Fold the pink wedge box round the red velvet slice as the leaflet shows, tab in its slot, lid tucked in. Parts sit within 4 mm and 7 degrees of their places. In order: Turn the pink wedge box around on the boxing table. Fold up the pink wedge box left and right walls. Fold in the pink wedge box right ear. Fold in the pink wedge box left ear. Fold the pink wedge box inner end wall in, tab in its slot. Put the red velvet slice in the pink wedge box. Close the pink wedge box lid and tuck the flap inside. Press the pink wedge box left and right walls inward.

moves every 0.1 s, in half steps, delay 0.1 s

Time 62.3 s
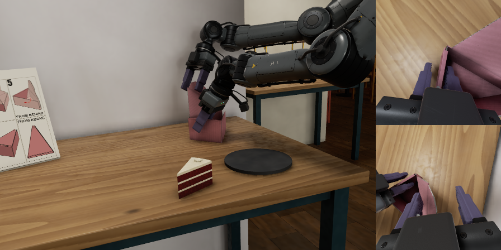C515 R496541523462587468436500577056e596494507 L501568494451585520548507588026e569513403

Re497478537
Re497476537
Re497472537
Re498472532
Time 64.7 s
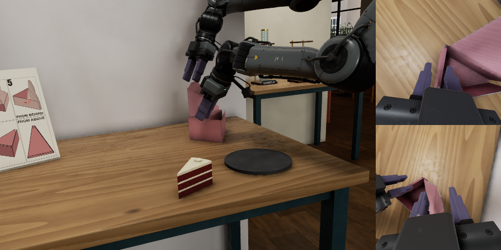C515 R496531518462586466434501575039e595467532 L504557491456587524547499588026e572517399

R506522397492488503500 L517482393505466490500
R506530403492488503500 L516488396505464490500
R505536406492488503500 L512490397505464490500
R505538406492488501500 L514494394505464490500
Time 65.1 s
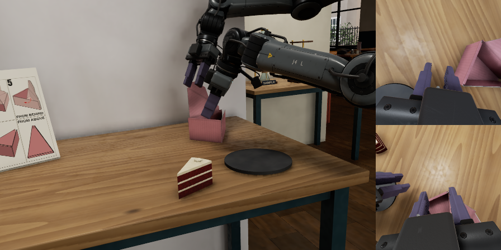C515 R498534496465584458428504569039e595474528 L507552469458589517524492597026e579524386

R504538404492488501500 L516498396503464491500
R505542408492490503500 L514502396503464491500
R506544410494490502500 L514504396505464490500
R507550413494490502500 L517506398505466490500
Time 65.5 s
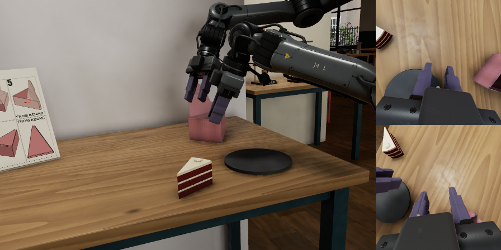C515 R499543475468581450422507562039e593481520 L510551446461592510496488599026e586527373

R506554416494490502500 L515506398503466491500
R503560421494490502500 L515506398503464491500
R503562427494492502500 L515506398505464490500
R503544453496494501500 L515506398505466490500
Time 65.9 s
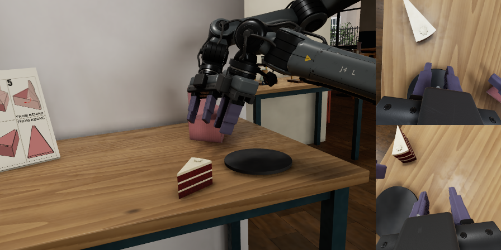C515 R500553458471578445418508556039e591485507 L513552426465594505473485595026e596529364

L517506399505466490500
L515504400505466490500e544500487
R499498503 L515504400503466491500e539500491
L515506398503464491500
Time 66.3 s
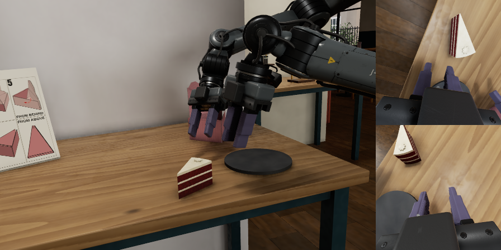C515 R500561450472577442416509553039e589485501 L517553400473596500445484582026e606530360

L517506398503464491500
L515504400505466490500
L516506402505466490500
L515508400503466491500
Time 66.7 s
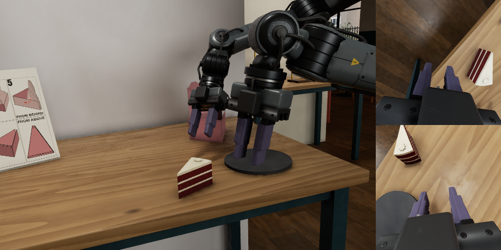C515 R500561450472577442416509553039e589485501 L520554378481598498424487564026e613530360

L515510398503466489500
L515514398505464490500
L515518400503466491500
L516522402503466491500
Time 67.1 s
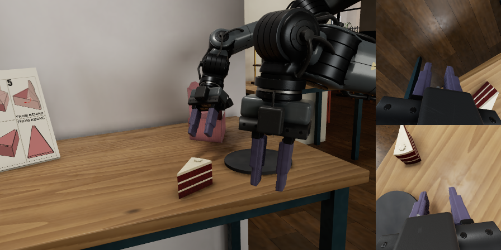C515 R500561450472577442416509553039e589485501 L524556355489599498409491541026e614530360

L515524400505466490500
L515524400505466490500
L515524405503466491500
L510518436502476493500
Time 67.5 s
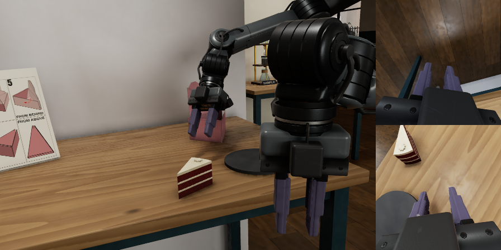C515 R500561450472577442416509553039e589485501 L527562333497600500401497516026e610530359

hold
L500500500
hold
hold
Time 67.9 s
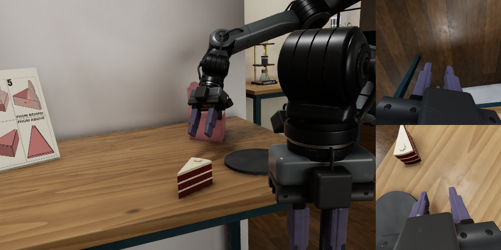C515 R500561450472577442416509553039e589485501 L529564325500600501400500505026e608530357

hold
L500500500
R498500501
hold
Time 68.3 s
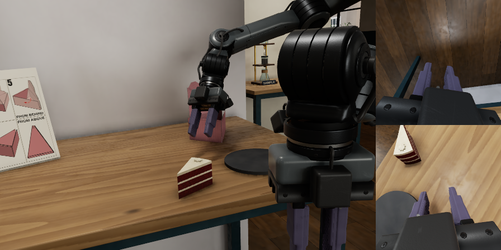C515 R500561450472577442416509553039e589485501 L529564325500600501400500505026e608530357

R497498499
hold
hold
L500498500
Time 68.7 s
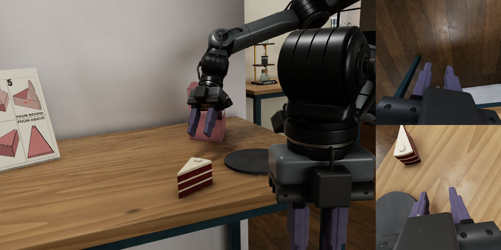C515 R500561450472577442416509553039e589484500 L529564325500600501400500505026e608530357

R500490500e502492499 L500490500e502490499
R500476500e502478499 L500476500e502474499
R500464500e502464499 L498464501e500462500
R501456502e501460504 L498454501e499458498
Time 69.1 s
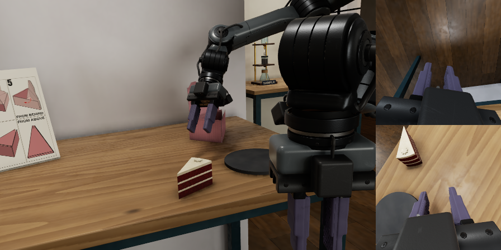C515 R500557450472577442416509553039e589482500 L529560325500600501400500505026e608527357

R501448502e503460508 L500448500e501458496
R500452500e502460506 L500454500e501458497
R499460498e500460500 L500460500e500460500
R500462500e500462500 L500462500e500462500
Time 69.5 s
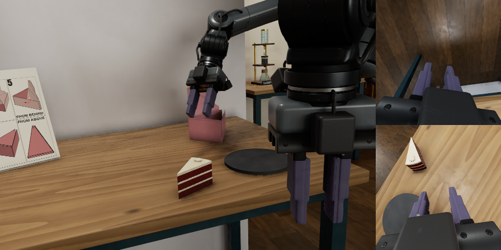C515 R500546450472577443416509553039e589473501 L529549325500600501400500505026e608518356

R500460500e501462502 L500460500e500462500
R500462500e500462500 L500464500e501460502
R500462500e500460500 L500462500e501460502
R500462500e499460498 L500462500e501460502
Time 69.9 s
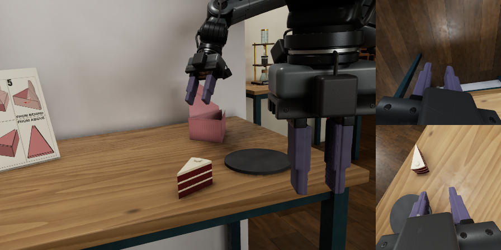C515 R500538450472577442416509553039e589465501 L529541325500600501400500505026e608509356

R500460500e500460500 L500460500e502460499
R500462500e500460500 L500462500e502460499
R500462500e499460498 L499462498e500460500
R500468500e499460492 L500470500e501460504
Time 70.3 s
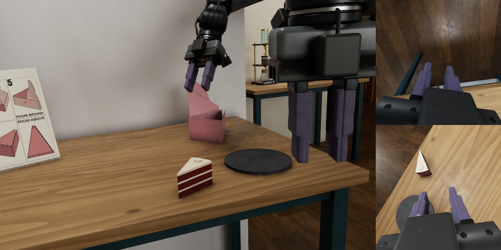C515 R500529450472577442416509553039e589456501 L529532325500600501400500505026e608500356

R500482500e499468490 L500480500e502470506
hold
R502500499
hold
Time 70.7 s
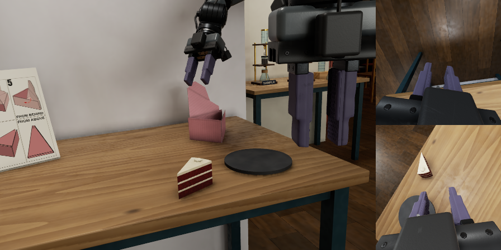C515 R500526450472577442416509553039e589449499 L529529325500600501400500505026e608494357

hold
hold
B500500498
B501500490
B501499476
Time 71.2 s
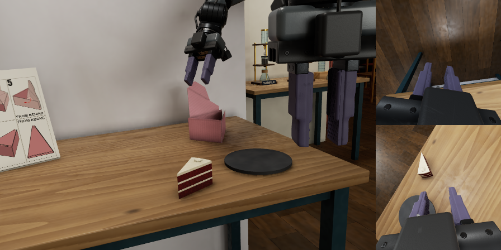C515 R500526450472577442416509553039e589450500 L528529325500600501400500505026e608495357

L499500503 B502499462
B502498449
B503498440
B503498433
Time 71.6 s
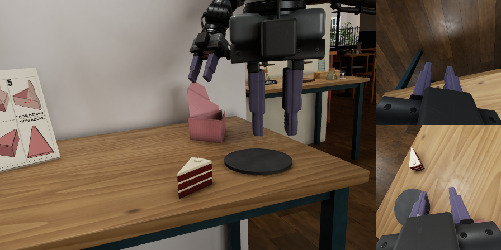C515 R502526463467577445421509560039e597450507 L520529336500600501401500514026e600495362

B503498429
B504498428
B504498430
B503498435
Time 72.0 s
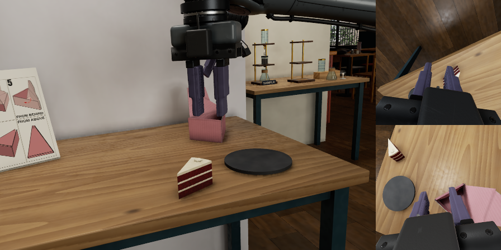C515 R514526498455577454437509577039e614450517 L502529370501600501407500537026e587495375

B502498443
B502498453
B502499465
B501500478
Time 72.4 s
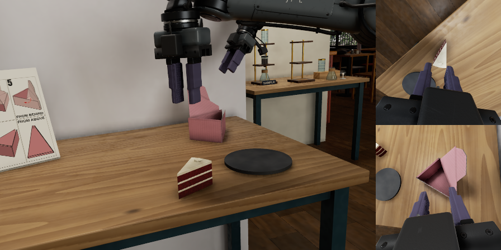C515 R528526522448577463452509587039e630450523 L493529399501600500415500553026e578494388

hold
hold
hold
hold
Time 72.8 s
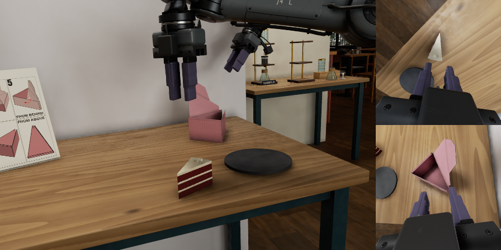C515 R532526527446577465455509589039e634450523 L492529405501600500417500556026e577495391

hold
hold
L503540503500500500520
L506582506
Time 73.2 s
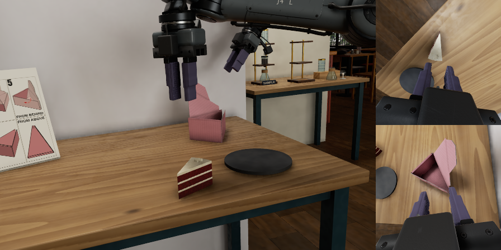C515 R532525527446577465455509589039e634450523 L492529405501600501417500556026e577495391

L511600507498500501500
L508590506
L505554503
hold
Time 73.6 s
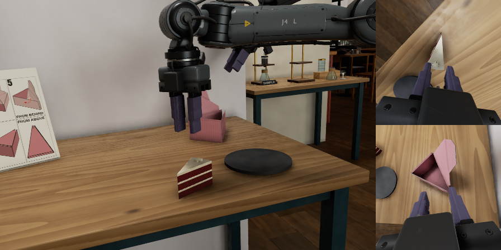C515 R532526527446577465455509589039e634450523 L494548406501600500417501556034e581496398

hold
hold
L501500502
hold
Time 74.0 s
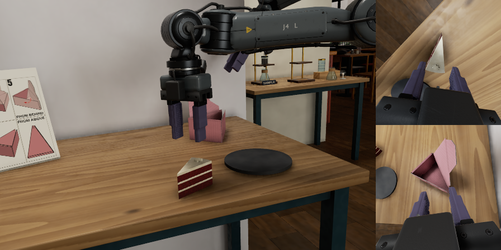C515 R532526527446577465455509589039e634450523 L494550406500600500417500556046e582496399

L500500500
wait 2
L500530500
L500560500
L503562501
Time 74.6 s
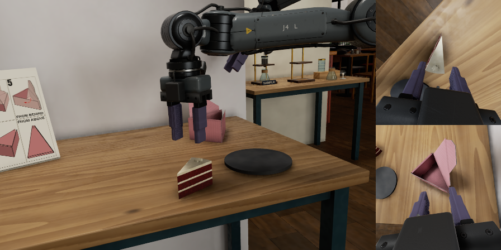C515 R532525527446577465455509589039e634450523 L494552406500600500417500556046e582496401

L500550500
L497544499
L500538500
L500520500
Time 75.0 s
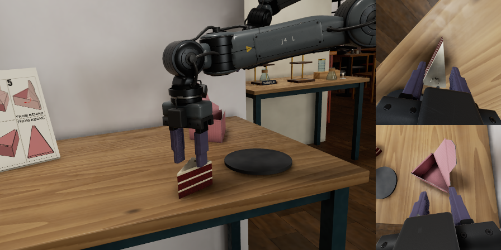C515 R532525527446577465455509589039e634450523 L494565406501600500417501556046e581496407

L500506500
hold
hold
L500500500500500500497
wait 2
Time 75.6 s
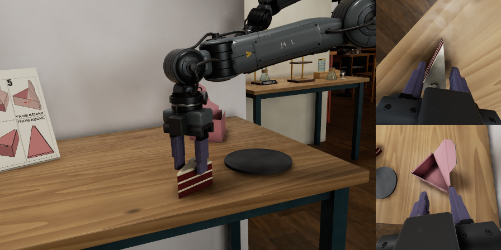C515 R532525527446577465455509589039e634450523 L494567406500600500417500556046e581496408

L500500500500500500496
L500500500500500500497
hold
L500500500500500500497
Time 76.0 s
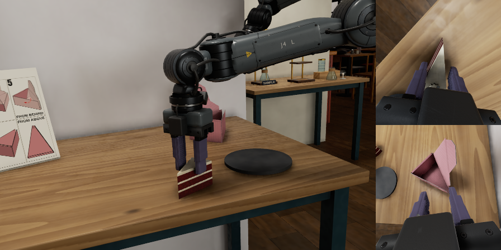C515 R532525527446577465455509589039e634450523 L494567406500600500417500556040e581496408

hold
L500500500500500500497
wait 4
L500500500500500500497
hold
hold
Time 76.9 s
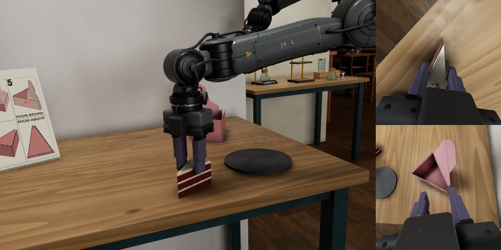C515 R532525527446577465455509589039e634450523 L494567406500600500417500556035e581496408

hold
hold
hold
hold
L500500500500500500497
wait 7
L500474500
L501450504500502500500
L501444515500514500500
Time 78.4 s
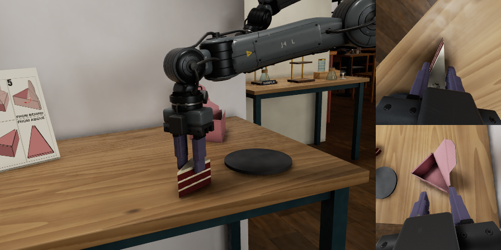C515 R532525527446577465455509589039e634450523 L494565406500600500417500556032e581496407

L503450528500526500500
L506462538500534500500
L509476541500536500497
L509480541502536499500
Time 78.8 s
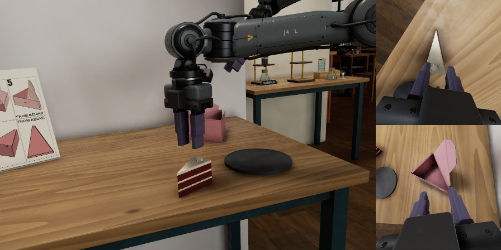C515 R532525527446577465455509589039e634449523 L495554412500600500428500569031e583496402

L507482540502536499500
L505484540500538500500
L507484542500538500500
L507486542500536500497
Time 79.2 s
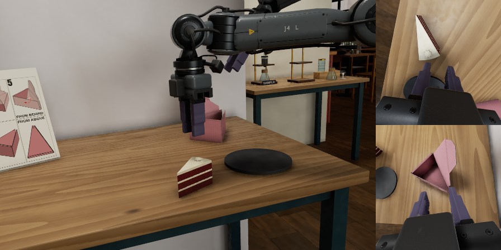C515 R532525527446577465455509589039e634450523 L497550421500600500450500587028e584496401

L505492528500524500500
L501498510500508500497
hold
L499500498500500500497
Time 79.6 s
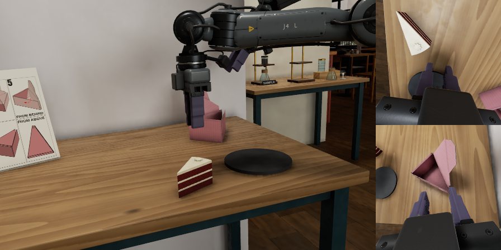C515 R532525527446577465455509589039e634450523 L498548427500600500467500594022e584496401

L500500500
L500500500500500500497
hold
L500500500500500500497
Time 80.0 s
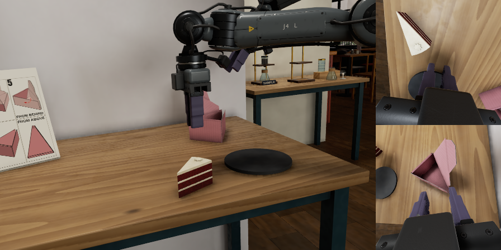C515 R532525527446577465455509589039e634450523 L498548427500600500467500594016e584496401

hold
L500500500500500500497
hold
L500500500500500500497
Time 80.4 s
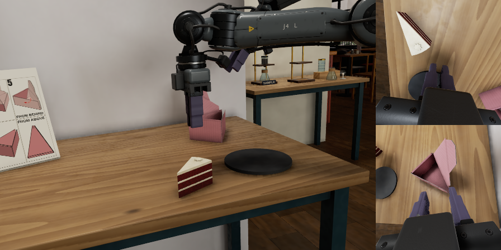C515 R532525527446577465455509589039e634450523 L498548427500600500467500594010e584496401

hold
L499500496500496500540
L496504482500482500540
L494506468500472500540
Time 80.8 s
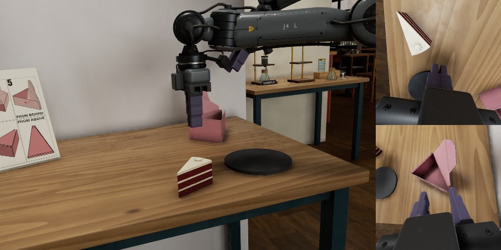C515 R532525527446577465455509589039e634450523 L498548426500600500466500594003e584496401

L494506464500468500540
L494506464500466500540
L494506464502466499530
L493506465502468499500
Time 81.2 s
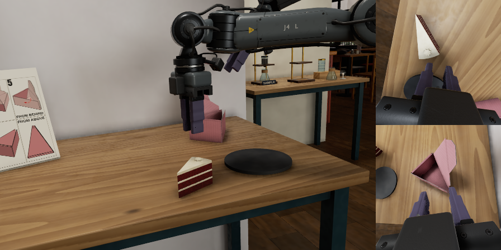C515 R532525527446577465455509589039e634450523 L496550419500600500445500583030e584496401

L493506465500468500500
L493506465500468500500
L494506464500468500500
L494504470500472500500
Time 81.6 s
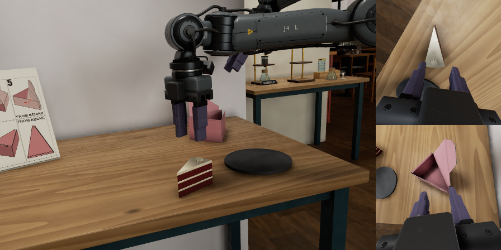C515 R532525527446577465455509589039e634450523 L495551411500600501426500567046e583496401

L496502482500484500500
hold
hold
L501528502498500501500
